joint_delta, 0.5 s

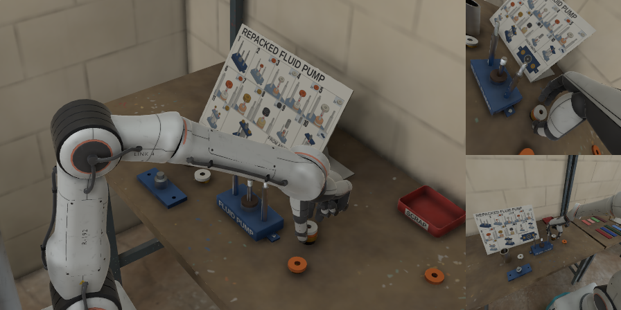R joints 12 1 118 31 48 -88, 580 7 50, 2 2 -100, 83 56 3, 53, tips 21 29 177, 34 104 178, 9 103 178, -14 57 94, -30 55 84. Torso joints 369. Base. Camera -153 -884 1104, 41 68 -60, 86 -52 0

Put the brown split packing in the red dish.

R481447457410580574499t500500500i500500500m500500500r500500499l500500500 B500500500
